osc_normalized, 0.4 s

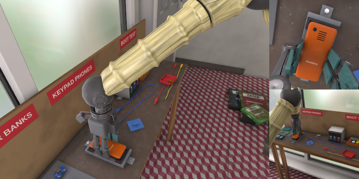R 746 -17 825, 0 1 -100, 12 -99 -1, 52. Camera 458 254 1343, 43 -68 -59, -85 -52 -2

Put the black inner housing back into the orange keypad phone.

[0.003, -0.001, -0.049, 0.000, 0.000, 0.000, 0.21]
